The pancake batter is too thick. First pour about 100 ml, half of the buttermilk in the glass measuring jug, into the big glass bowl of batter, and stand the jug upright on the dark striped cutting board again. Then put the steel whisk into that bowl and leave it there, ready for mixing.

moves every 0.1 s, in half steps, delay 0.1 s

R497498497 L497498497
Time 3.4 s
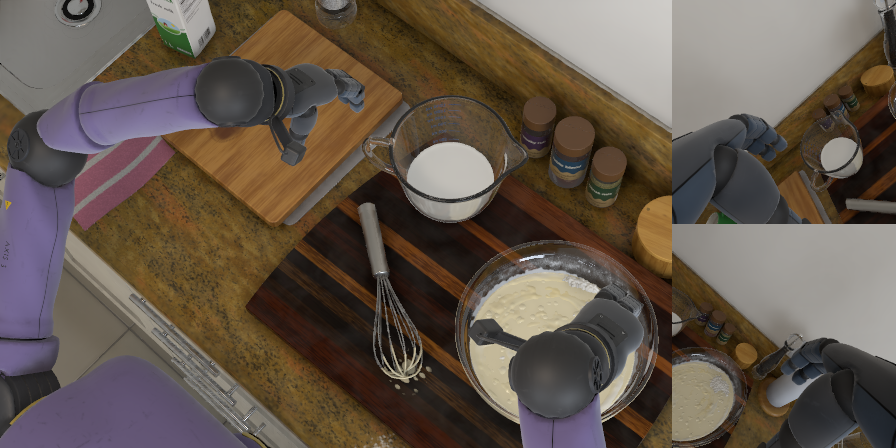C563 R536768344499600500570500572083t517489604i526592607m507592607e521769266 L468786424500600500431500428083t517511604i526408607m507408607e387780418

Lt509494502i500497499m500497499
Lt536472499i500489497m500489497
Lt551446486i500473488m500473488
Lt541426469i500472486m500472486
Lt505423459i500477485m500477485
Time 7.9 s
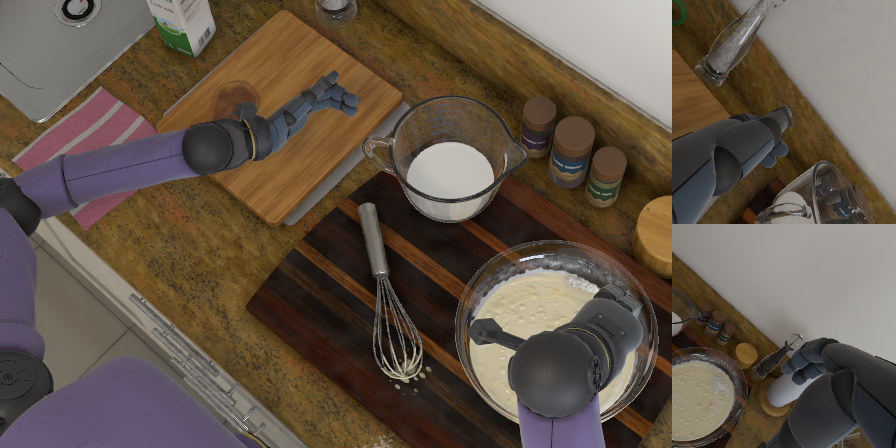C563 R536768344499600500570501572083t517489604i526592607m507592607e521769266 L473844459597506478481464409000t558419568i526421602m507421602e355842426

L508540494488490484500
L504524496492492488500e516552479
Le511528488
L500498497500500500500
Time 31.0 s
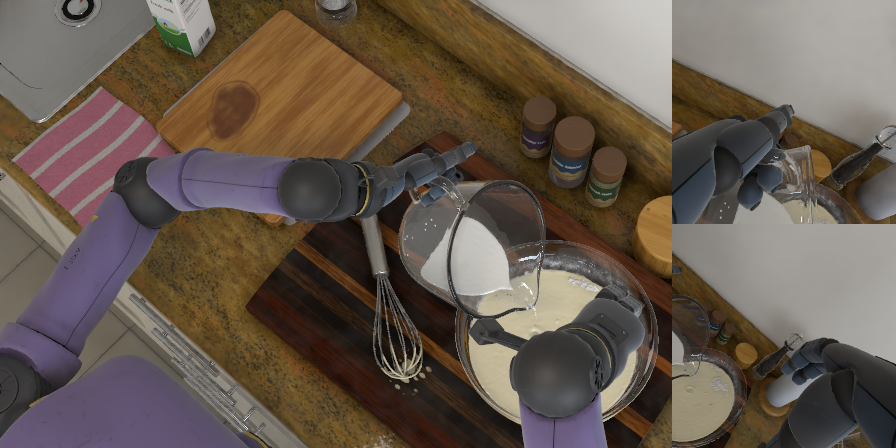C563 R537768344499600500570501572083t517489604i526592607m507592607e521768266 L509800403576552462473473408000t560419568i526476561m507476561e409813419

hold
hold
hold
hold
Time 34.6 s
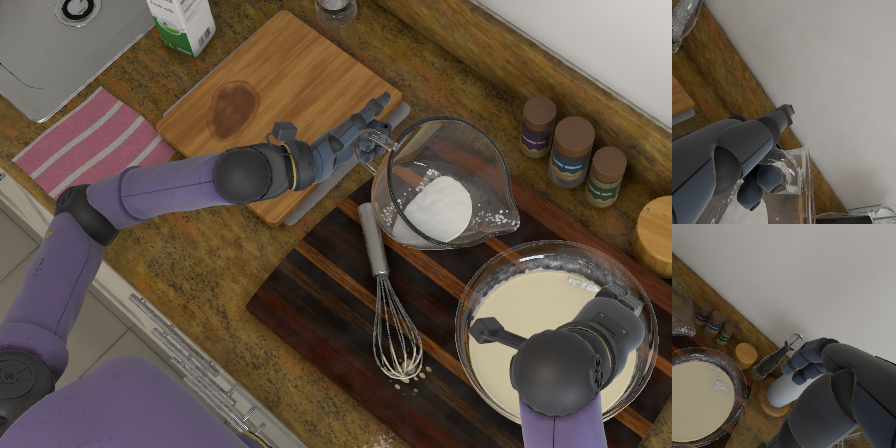C563 R537769345499600500570501572083t517489604i526592607m507592607e521768266 L494813433596502473476459412000t560419568i526476561m507476561e383843425

L553530552495492490500e544518483
L545534545495494490500e539518483
L529536528497496492500e525520484
L515538513e513524485
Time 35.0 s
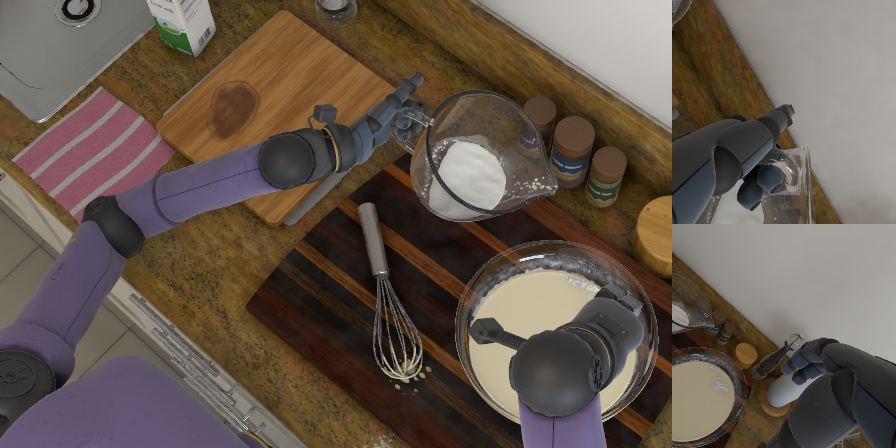C563 R537768344499600500570501572083t517489604i526592607m507592607e521768266 L505822445598497478479458412000t560419568i526476561m507476561e390847422

L506538502498498496500e503526487
L500540497e499526489
L497538497e496526489
L496534499498500496500e496522489
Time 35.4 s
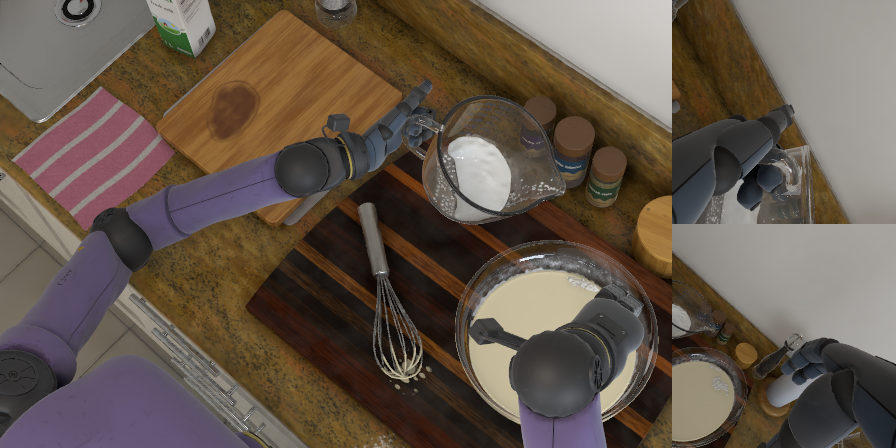C563 R537768344499600500570501572083t517489604i526592607m507592607e521769266 L506832446598496479480458412000t560419568i526476561m507476561e390852420

L494524498498500493500e497518492
L493516496
L493512499
L493510499
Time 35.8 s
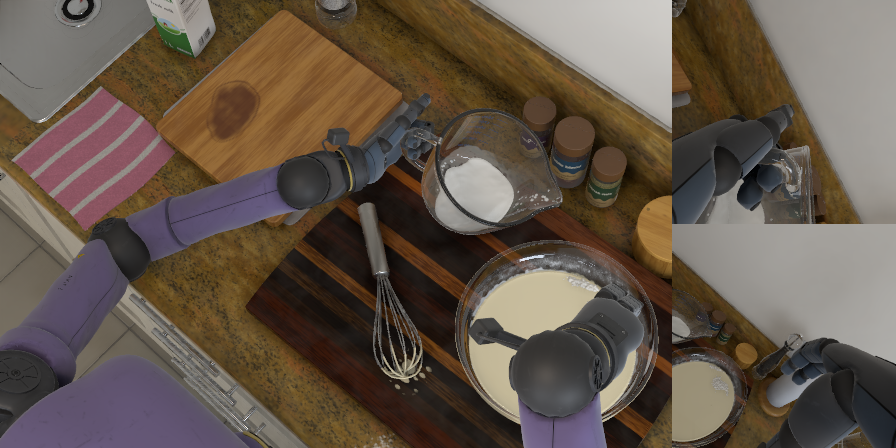C563 R537768344499600500570501572083t517489604i526592607m507592607e521768266 L505839446598495479479458412000t560419568i526476561m507476561e388855419

L496508499
Li500499491
Lm500499491
hold
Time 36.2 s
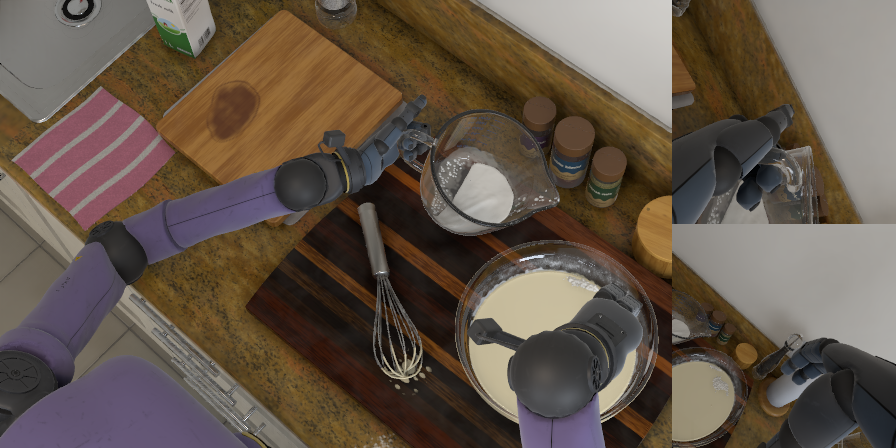C563 R536768344499600500570501572083t517489604i526592607m507592607e521769266 L505840447598493479479458412000t561420567i526476560m507476560e387856419

Li500499491
Lm500499491
L500500494499500499500
hold
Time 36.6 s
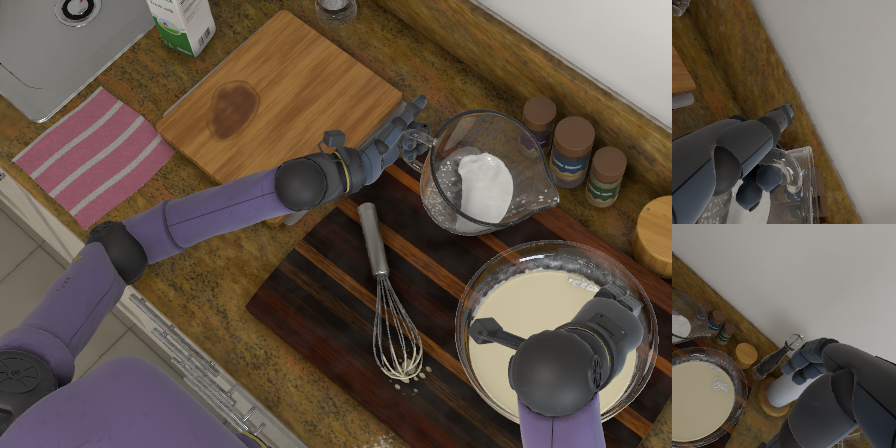C563 R536768344499600500570501572083t517489604i526592607m507592607e521769266 L505840447598493479479458412000t561420567i526477560m507477560e387856419

hold
L496506499
L489516501i500499501m500499501
L482522503i500484527m500484527
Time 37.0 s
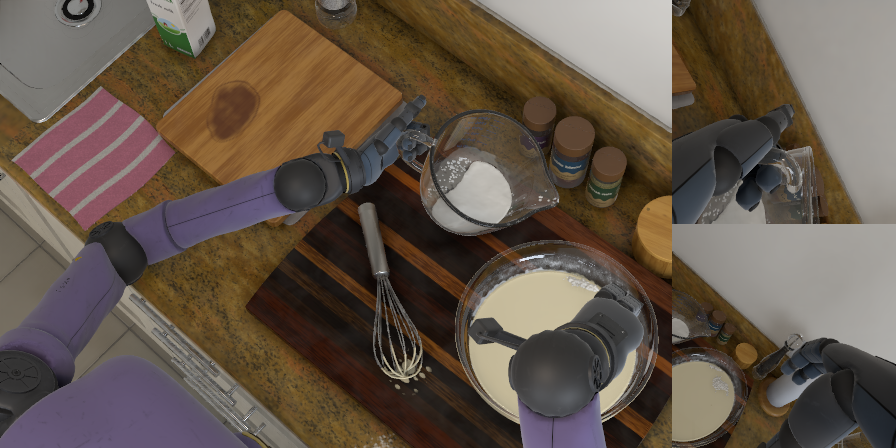C563 R536768344499600500570501572083t517489604i526592607m507592607e521769266 L504841447598493479478458412000t561420567i526477559m507477559e386857418

L480524504499500499500i500458541m500458541
L482528505499500499500i500452537m500452537
L483528504499500499500i500453520
L486530504499500499500i500475507m500474507
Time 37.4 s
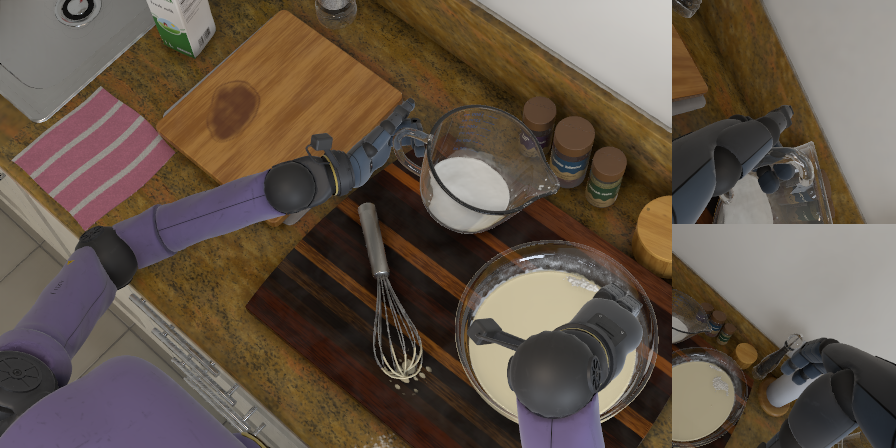C563 R536768344499600500570500572083t517489604i526592607m507592607e521769266 L499845449597491479477458412000t559419568i526440599m507440599e382860418

L485528502499500499500i500487501m500480501
L487522499499500499500i500495500m500486499
L487522499i500499499m500492499
L490518499m500500499
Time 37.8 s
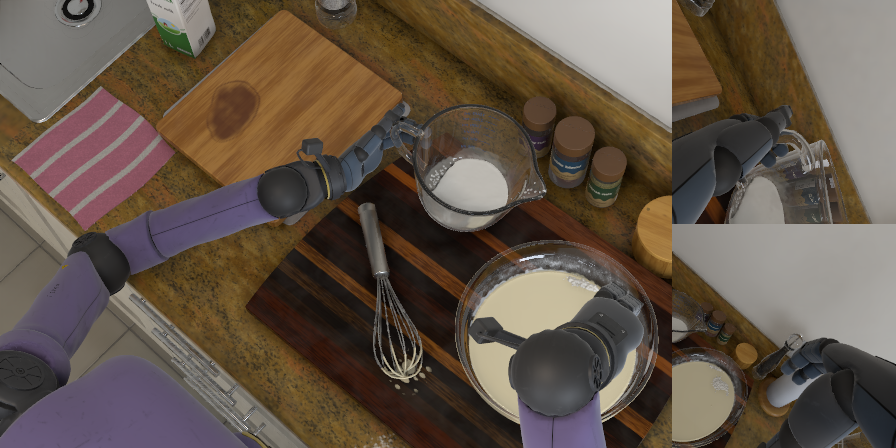C563 R536768344499600500570501572083t517489604i526592607m507592607e521769266 L496850450597489480477458412000t559419568i526418602m507418602e379862417

L492512501500500500500i500504500m500503500
L494504500m500503500
L493500502499500501500
L485498511500494506500
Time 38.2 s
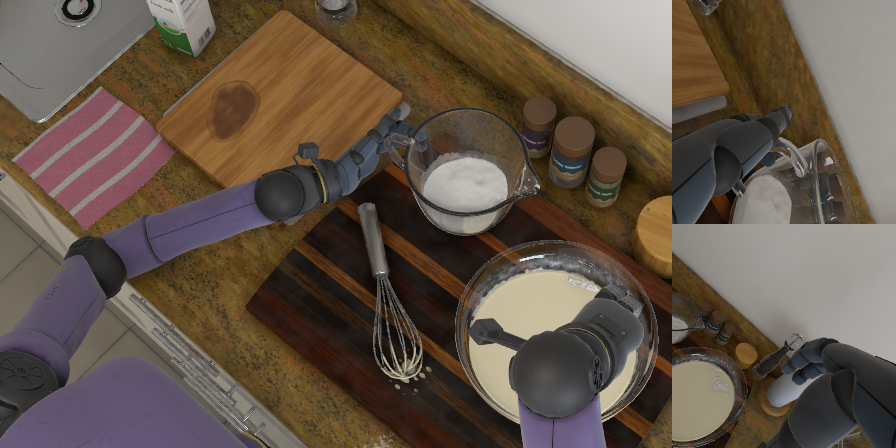C563 R536768344499600500570501572083t517489604i526592607m507592607e521769266 L495852451597489480477458412000t558419568i526421602m507421602e377863417

L476494521502486510500e490494505
L464490532501480514500
L454486540503478518500
L452480533510484522500
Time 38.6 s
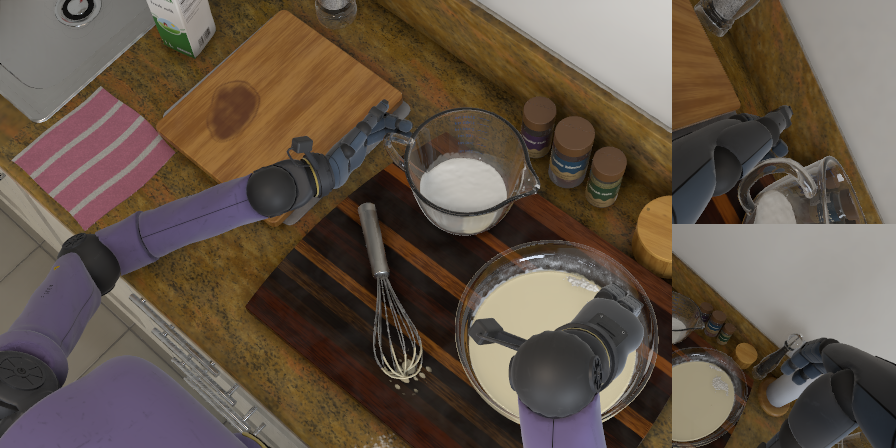C563 R536768344499600500570501572083t517489604i526592607m507592607e521769266 L489851457600497491490457410000t558419568i526421602m507421602e374861418

L456474520516494525500
L466470502520508520500
L477468490522520517500
L481466483524524516500
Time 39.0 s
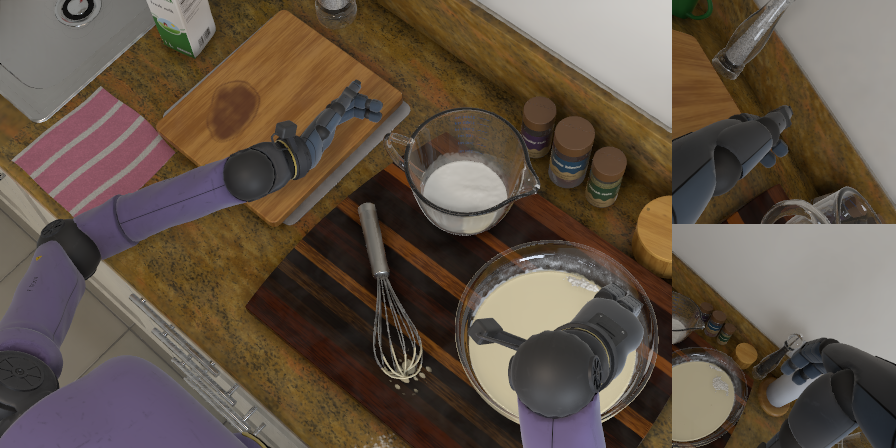C563 R536768344499600500570501572083t517489604i526592607m507592607e521769266 L481847460599514492497468405000t558419568i526421602m507421602e367853423

L482466481524524516500
L482468481524526516500
L482468481524526516500
L483472480524524516500
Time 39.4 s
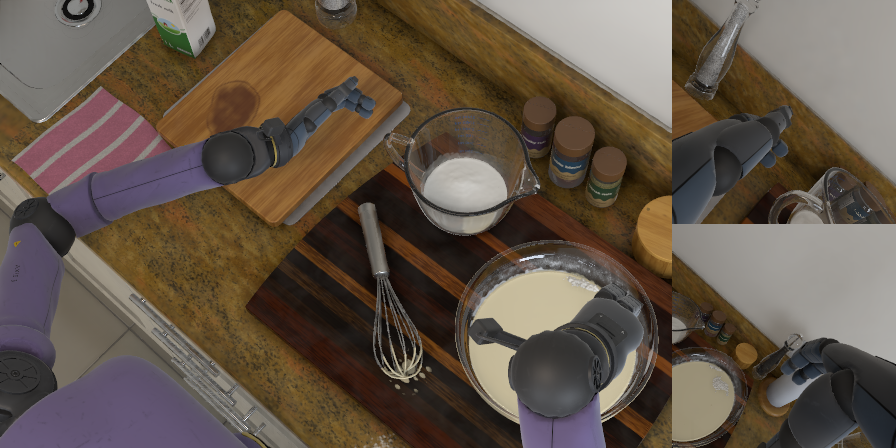C563 R536768344499600500570501572083t517489604i526592607m507592607e521769266 L478841457594526479483482403000t558419568i526421602m507421602e362846425

L487474478525524517500
L491486476525524517500
L496496475524526516500
L497500473522526517500
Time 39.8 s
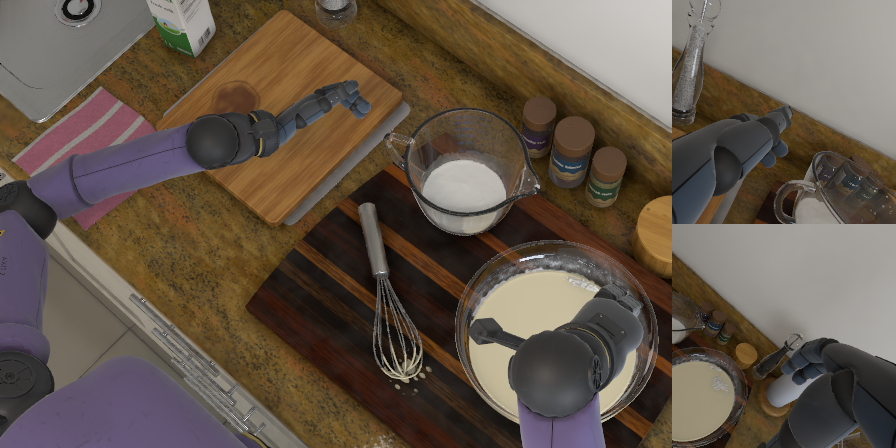C563 R536768344499600500570501572083t517489604i526592607m507592607e521769266 L475837451584544468465498406000t558419568i526421602m507421602e358836428

L500500473524524516500e503476505
L500502473524524516500
L498504472525524517500
L500504470524524516500
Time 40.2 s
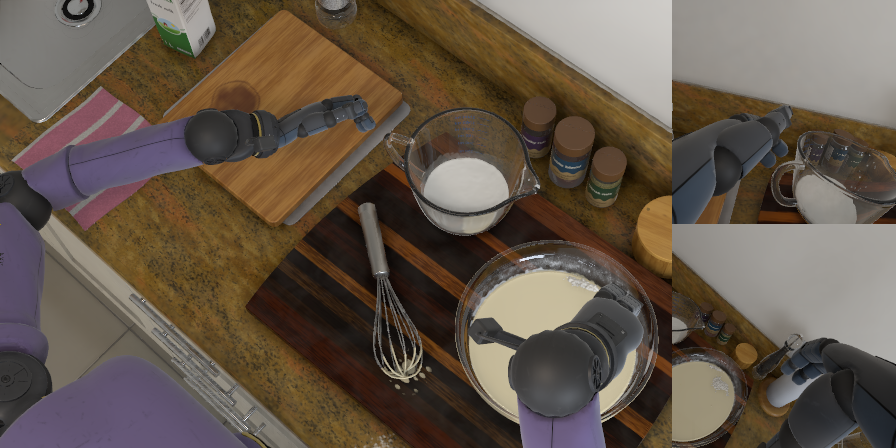C563 R536768344499600500570501572083t517489604i526592607m507592607e521769266 L475839446571560463448509415000t558419568i526421602m507421602e358832429

L501504469524524516500
L501502472524524516500
L500504470522524517500
L500504470522524517500
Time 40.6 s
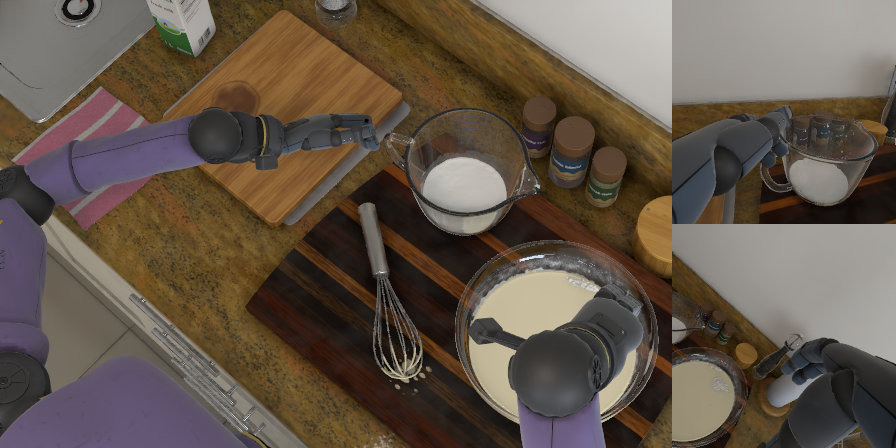C563 R536768344499600500570501572083t517489604i526592607m507592607e521769266 L474841440556574463432516428000t558419568i526421602m507421602e361830429

L500504470524526516500
L500502470524526516500
L500504470525524517500
L500504470525524517500
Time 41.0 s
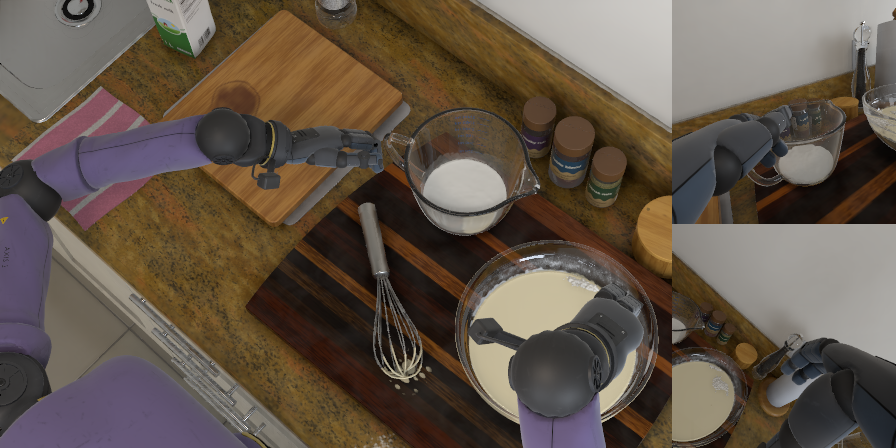C563 R536768344499600500570501572083t517489604i526592607m507592607e521769266 L474842434539586468418518446000t558419568i526421602m507421602e365827430

L500504470524524516500
L501502469524524516500
L501504469524524516500
L500504470524524516500
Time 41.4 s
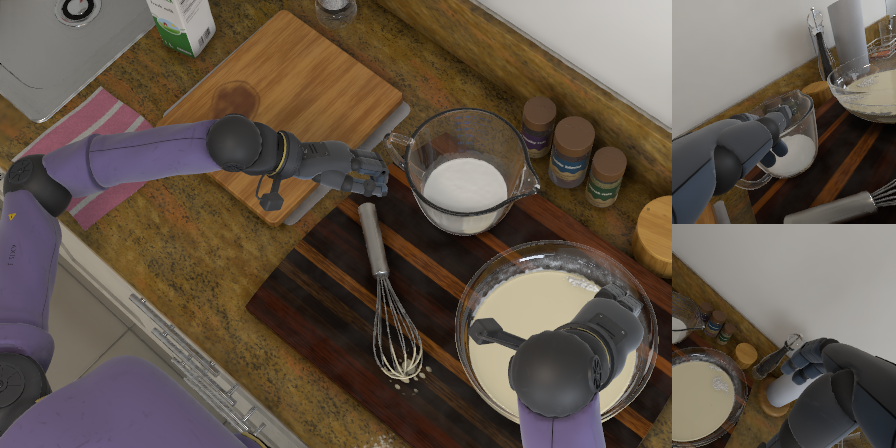C563 R536768344499600500570501572083t517489604i526592607m507592607e521769266 L474844428524595480408515465000t558419568i526421602m507421602e369825430

L500506470521522516500
L498504475518518513500
L500502482513514509500
L498498490507508504500
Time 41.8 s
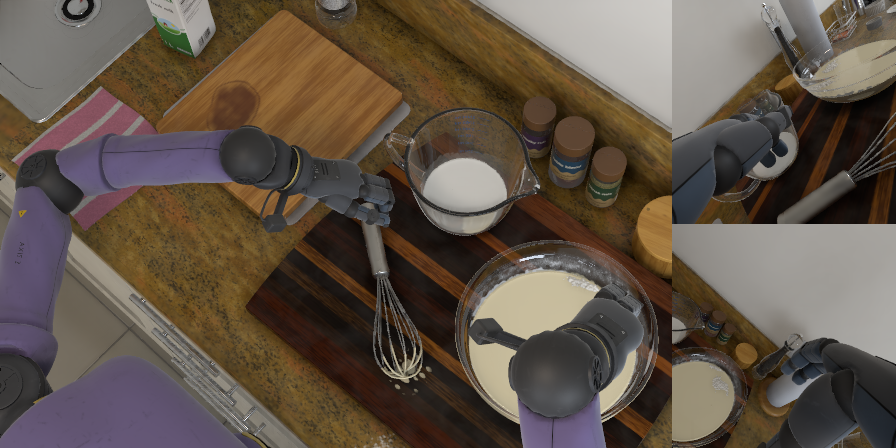C563 R536768344499600500570501572083t517489604i526592607m507592607e521769266 L474846423512599490403510480000t558419568i526421602m507421602e373823430

hold
hold
hold
Lt501501500
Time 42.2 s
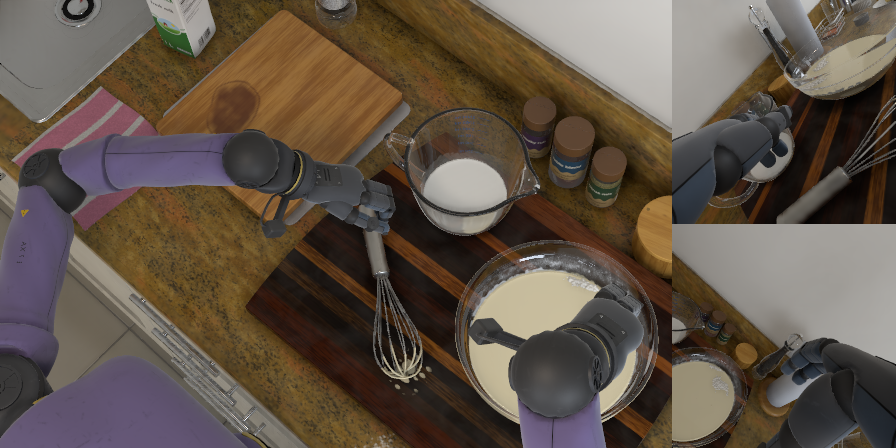C563 R536768344499600500570501572083t517489604i526592607m507592607e521769266 L473846422510599493402509484000t558419568i526421602m507421602e374823430

Lt508511507i500498501m500498501
Lt509536523i500494503m500494503
Lt492562535i500491504m500491504
Lt459578531i500491504m500492504
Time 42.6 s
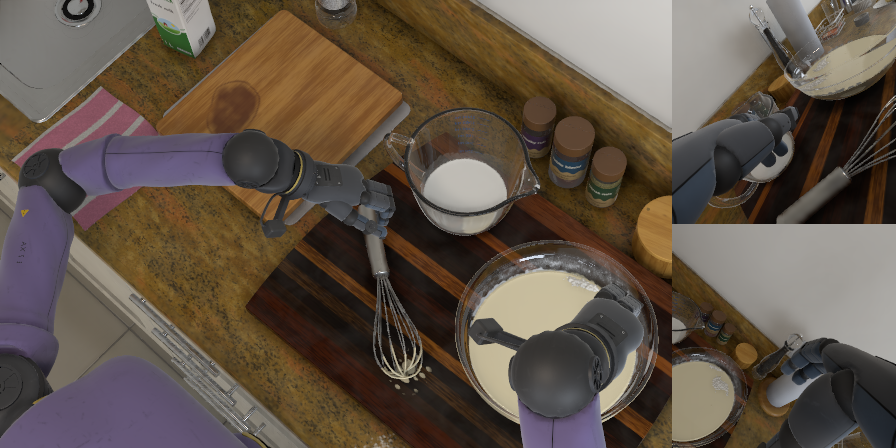C563 R536768344499600500570501572083t517489604i526592607m507592607e521769266 L473846422510599493402509484003t567437580i526418604m507418604e374823430

Lt451562517i500492502m500494502
Lt465536504m500495501
Lt485518497
Lt494509498
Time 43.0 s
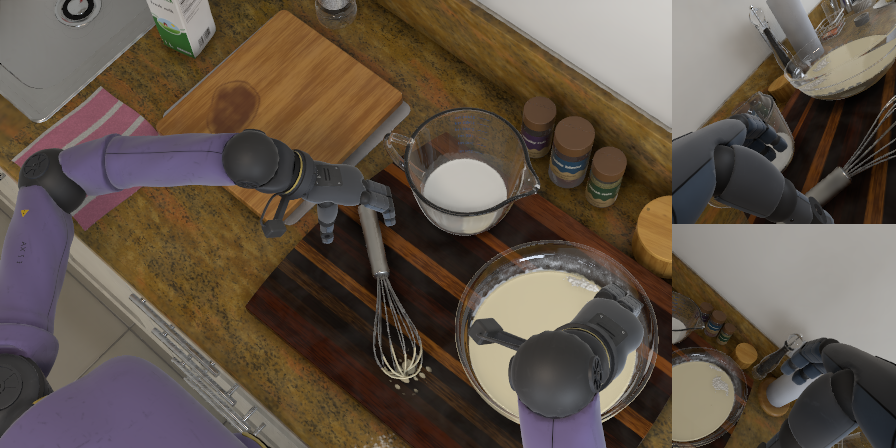C563 R536768344499600500570501572083t517489604i526592607m507592607e521769266 L473846422510599493402509484080t523505606i526409606m507409606e374823430

Lt494505498
Lt495502499
L500500497t497494501i500506500m500506500
L504514498t499485502i500512500m500512500e506500500
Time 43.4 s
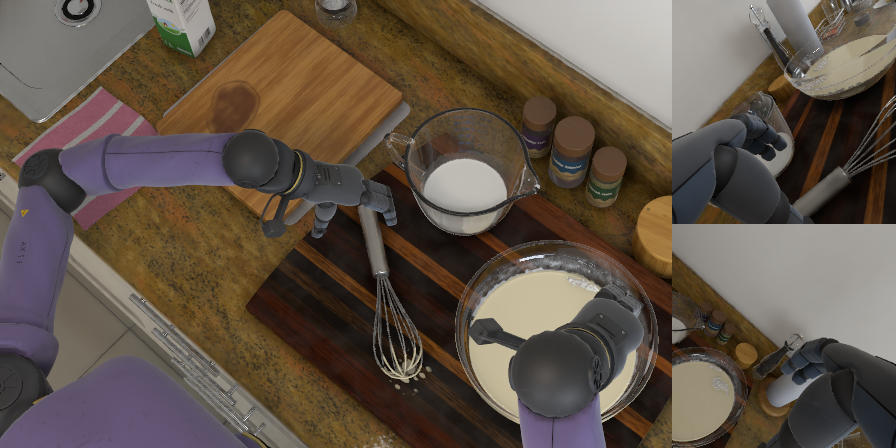C563 R536768344499600500570501572083t517489604i526592607m507592607e521769266 L473846422510599493402509484083t517512604i526408606m507408606e374823430

L511530499t500485502i500512500m500512500
L514538499i500512500m500512500
L514544499t500494500i500505500m500505500
L511542499500498500500i500505500m500505500
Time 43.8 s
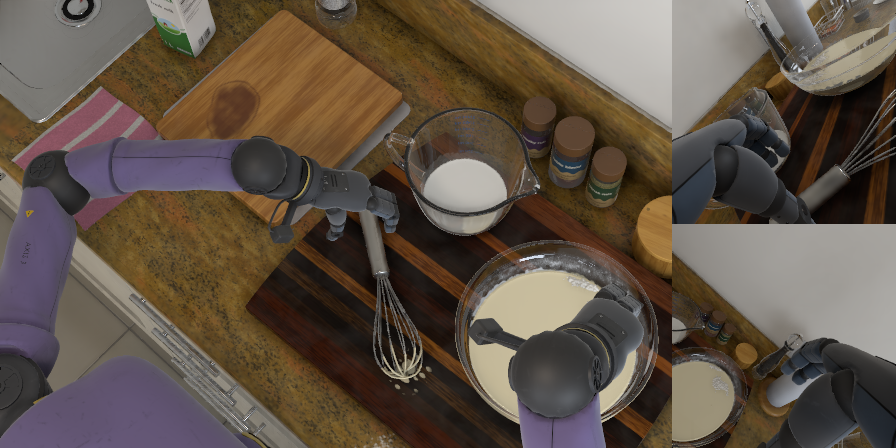C563 R536768344499600500570501572083t517489604i526592607m507592607e521769266 L476852422510599493402509484062t517498607i526420606m507420606e375824430

L511538499t500499498i500503500m500503500
L508532497t500503500i500506500m500504500
L505524497t500488500i500513498m500508499
L501522499t500495500i500504500m500502500
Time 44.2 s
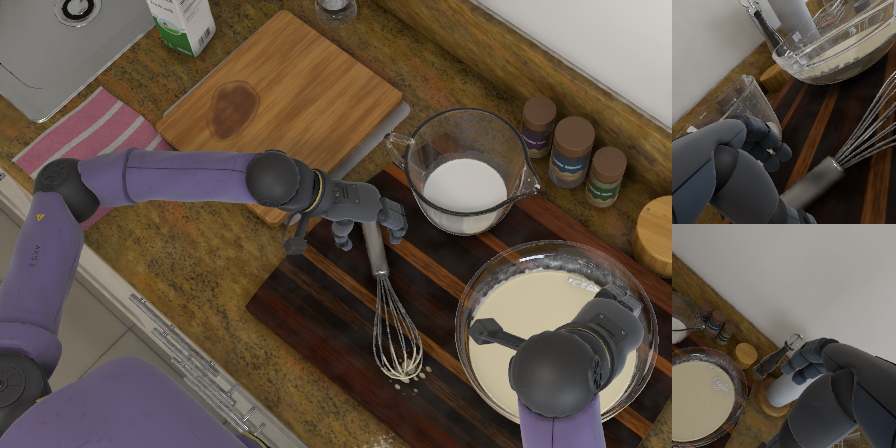C563 R536768344499600500570501572083t517489604i526592607m507592607e521769266 L479861422510599493402509483053t517495606i526427607m507427607e377829429

L500520497t501483499i500509499m500504500
L501520496t500505499i500495500m500495500
L501520496i500495500m500495500
L500510497
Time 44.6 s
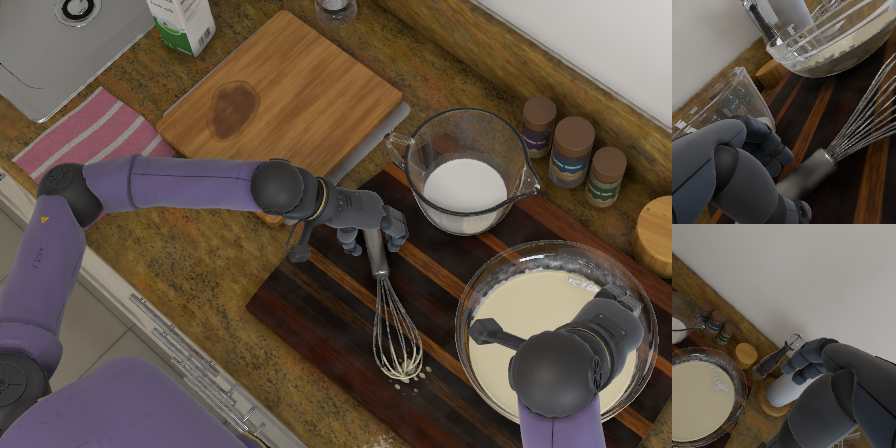C563 R536768344499600500570501572083t517489604i526592607m507592607e521769266 L479866422510599493402509483040t517486606i526430606m507430606e377832429

hold
hold
L499498499
hold
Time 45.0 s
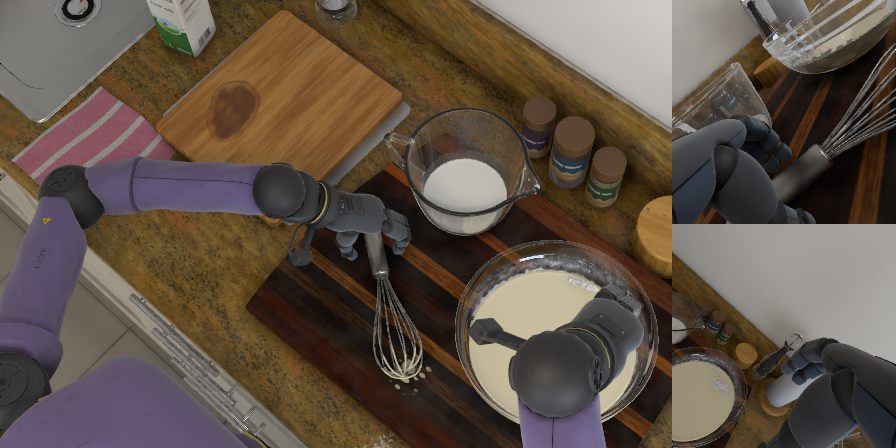C563 R536768344499600500570501572083t517489604i526592607m507592607e521769266 L479867422510599493402509483052t517493605i526426606m507426606e377832429

hold
hold
L500498500
hold
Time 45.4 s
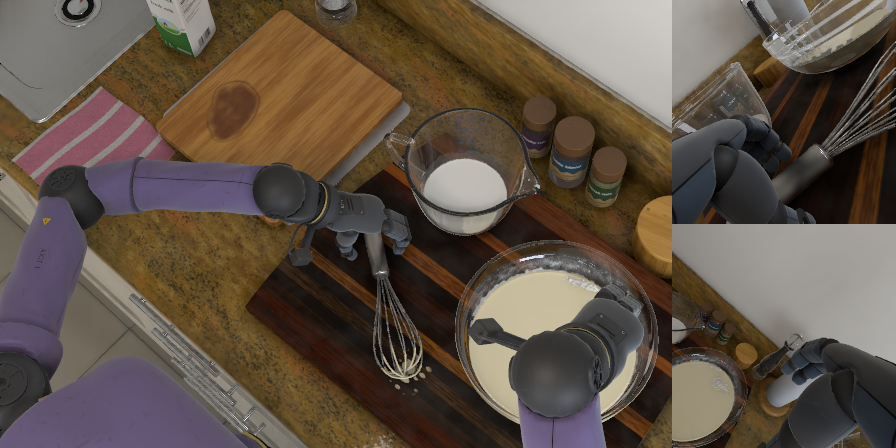C563 R536768344499600500570501572083t517489604i526592607m507592607e521769266 L479868422510599493402509483052t517494605i526426606m507426606e378832429

hold
hold
Lt500487500i500512500m500512500
hold
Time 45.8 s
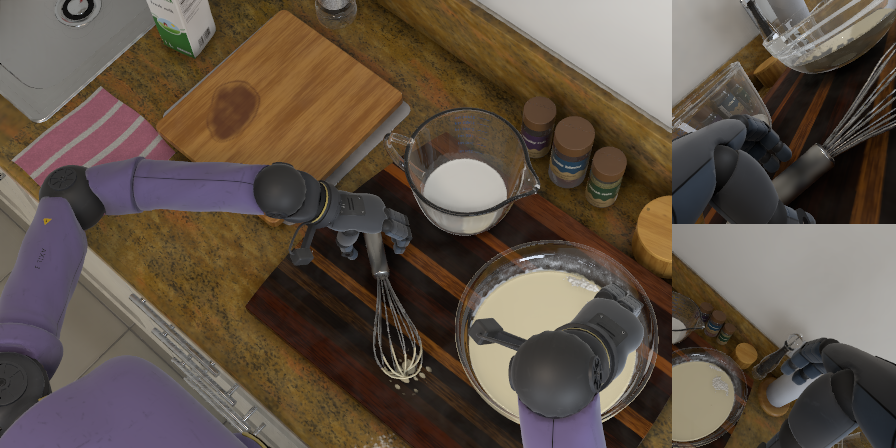C563 R536768344499600500570501572083t517489604i526592607m507592607e521769266 L480868422510599493402509483052t517494605i526426606m507426606e378832429

Lt500487500i500512500m500512500
Lt500496500i500504500m500504500
Lt500498500i500502500
Lt500499500i500504500m500504500
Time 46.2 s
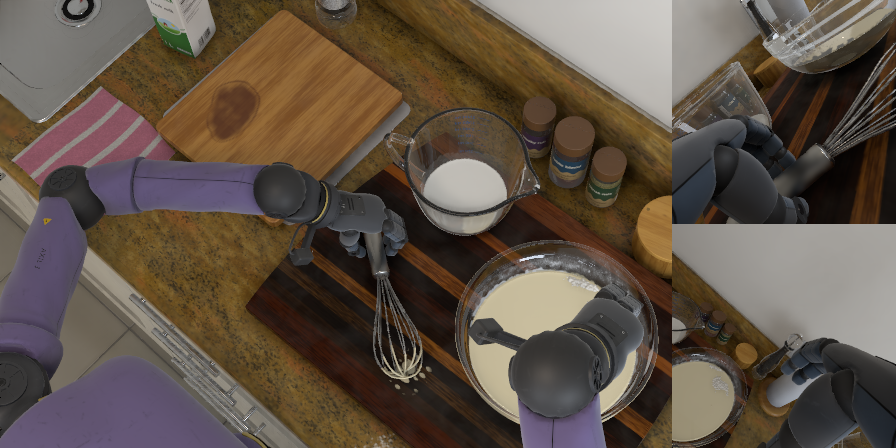C563 R536768344499600500570501572083t517489604i526592607m507592607e521769266 L480868422510599493402509483027t517481606i526439606m507439606e378832429

Lt500497500
Lt500496500i500504500m500504500
Lt500497500i500501500m500499500
Lt500494499i500502499m500500499
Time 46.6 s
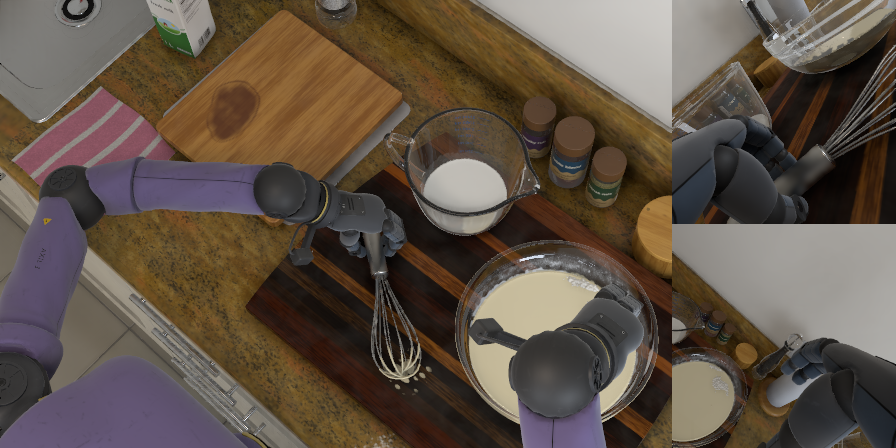C563 R536768344499600500570501572083t517489604i526592607m507592607e521769266 L480868422510599493402509483023t517480606i526441607m507441607e378832429

hold
Lt500493498i500505498m500503499
Lt500494499i500506499
Lm500504500
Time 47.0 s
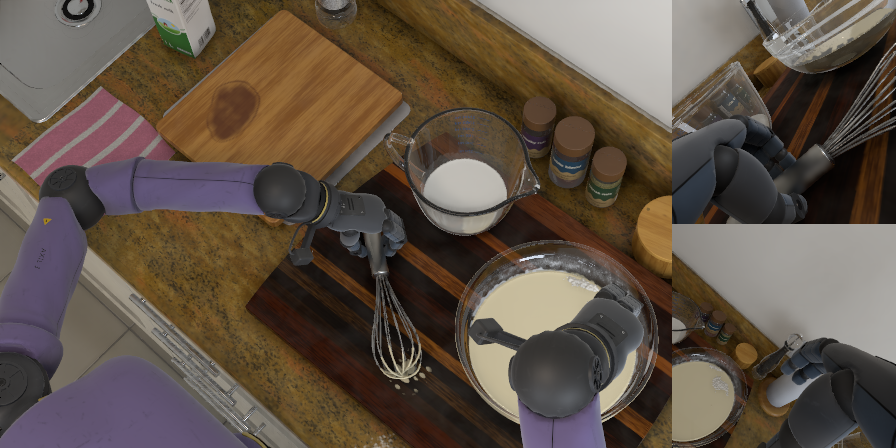C563 R536768344499600500570501572083t517489604i526592607m507592607e521769266 L480868422510599493402509483022t517478605i526441606m507441606e378832429

hold
L497486497
L497468497
L499442499
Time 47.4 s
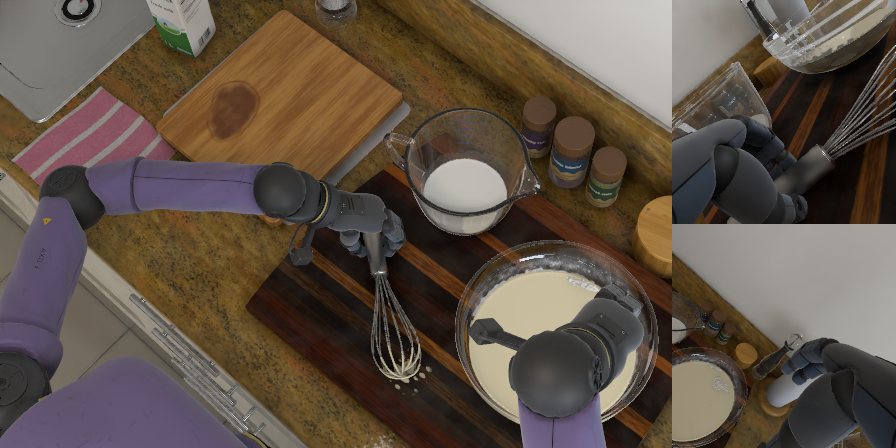C563 R536768344499600500570501572083t517489604i526592607m507592607e521769266 L480866422510599493402509483022t517479606i526442607m507442607e378831429

L500420497e510460504
L500408494501498501500e513452503
L501402493503496500500e517452502
L502402491503494500500
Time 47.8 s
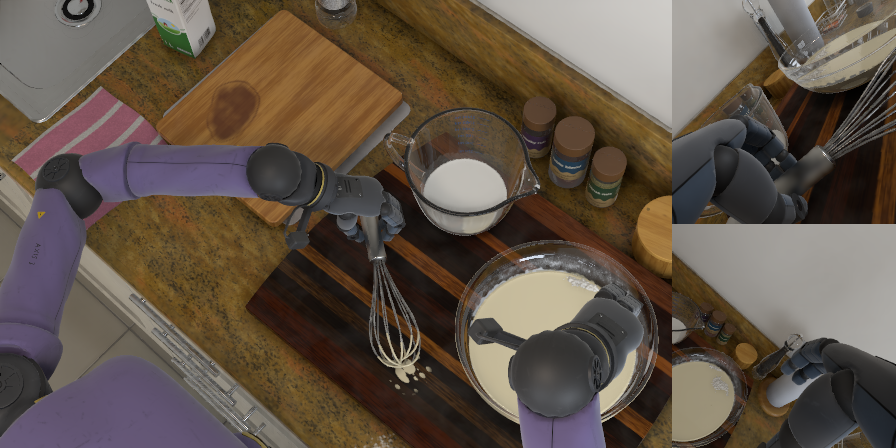C563 R536768344499600500570501572083t517489604i526592607m507592607e521768266 L480852422510599493402509482022t517479606i526442607m507442607e379824430

L502404491
L499418492501496501500
L500436494503496500500
L498460496
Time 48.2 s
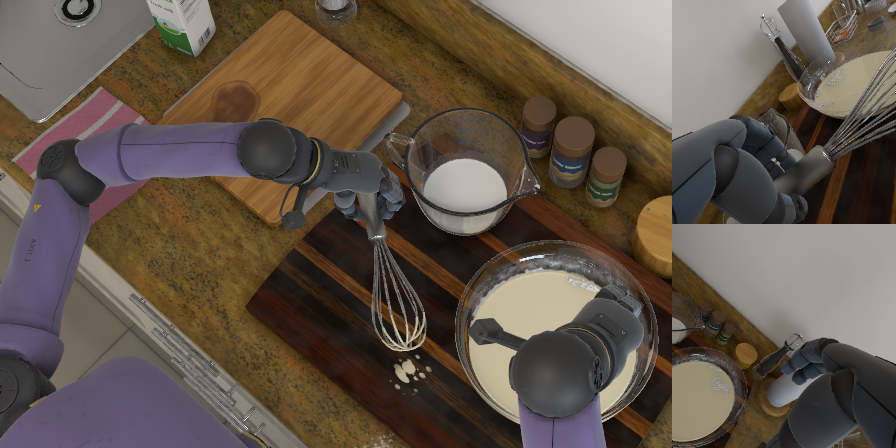C563 R536768344499600500570501572083t517489604i526592607m507592607e521769267 L480831420510599496403509479022t517479606i526442607m507442607e383813429

L500480497
hold
hold
hold
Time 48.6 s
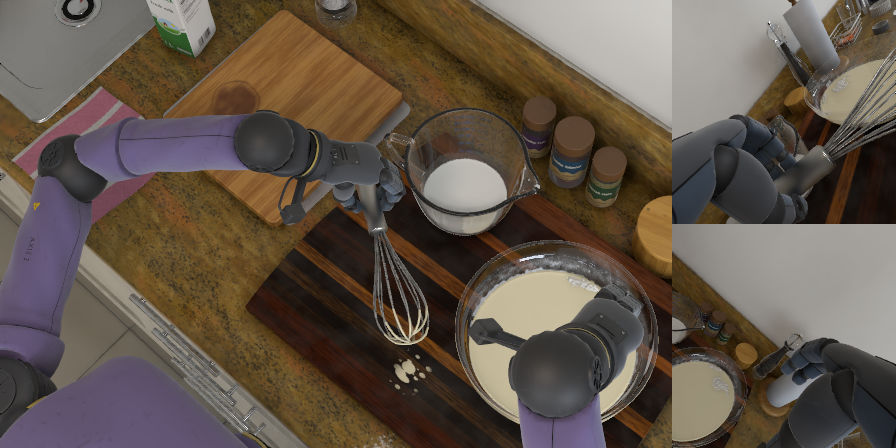C563 R536768344499600500570501572083t517489604i526592607m507592607e521769267 L481827420510599496403509478022t517479606i526442607m507442607e384812429

L516496490503494500500
L538492481506486500500
L562490472508480499500
L579488465510476501500e584470468
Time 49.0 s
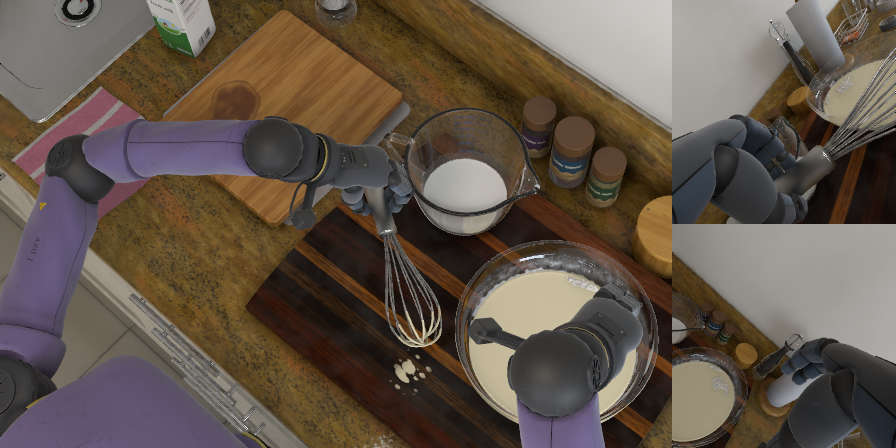C563 R536768344499600500570501572083t517489604i526592607m507592607e521769267 L486827418510599500405510472022t517479606i526442607m507442607e392810427

L587486462513472501500t501493498i500504498m500502499e599464454
L588486460514472499500e600464444
L588492460517472502500e603472431
L583498461520474502500e600480423
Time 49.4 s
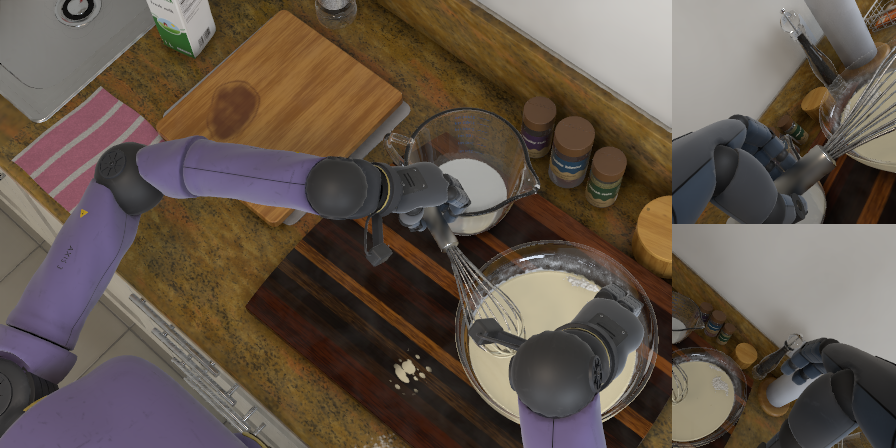C563 R537768344499600500570501572083t517489604i526592607m507592607e521769266 L506825410508599511412512454022t517479605i526442606m507442606e413803415

L566512462524482506500
L545526470529490510500
L525536477532496512500
L513540479530500511500
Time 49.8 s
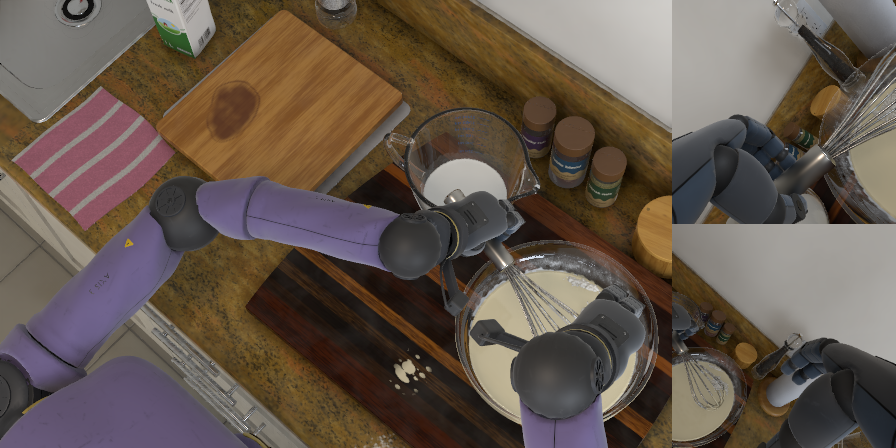C563 R537768344499600500570501572083t517489604i526592607m507592607e521769266 L519829404500595530417517447022t517479605i526442606m507442606e428802401

L507538483526502510500
L505534486519502509500
L505528486
L505524488504500501500
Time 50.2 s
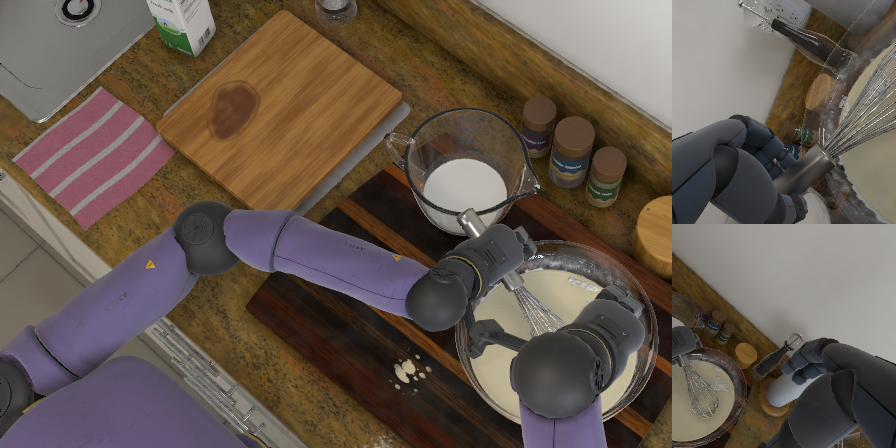C563 R537768344499600500570501572083t517489604i526592607m507592607e521769266 L521837400494588546415520451022t517479605i526442606m507442606e432805396

L505522488
L505520488e512528489
L501512493
hold
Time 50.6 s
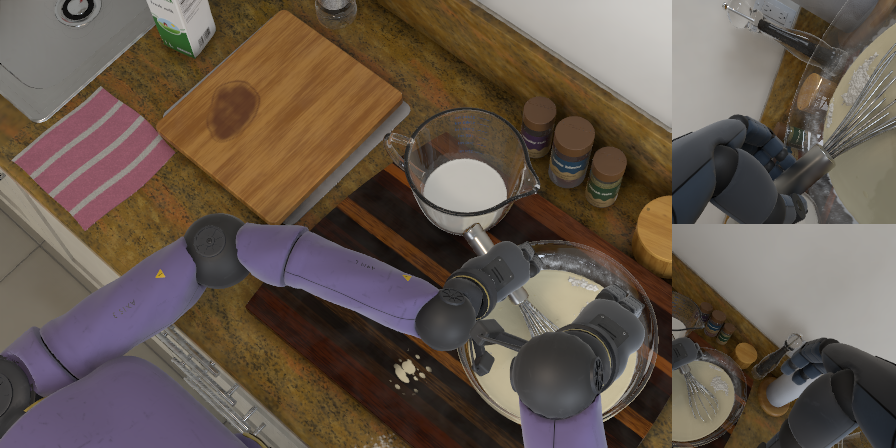C563 R537768344499600500570501572083t517489604i526592607m507592607e521768266 L523843398494588547415520451022t517479605i526442606m507442606e434809394

hold
hold
hold
hold
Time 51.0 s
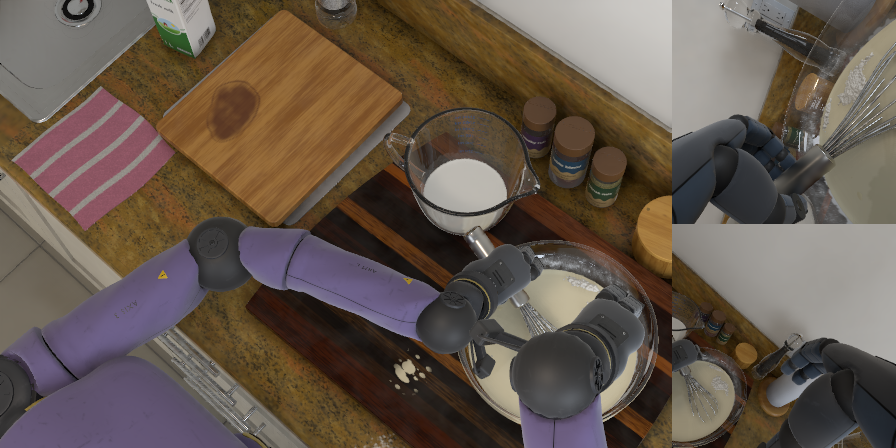C563 R537768344499600500570501572083t517489604i526592607m507592607e521768266 L523843398494588547415521451022t517479605i526442606m507442606e434809394

L494496500
hold
hold
hold
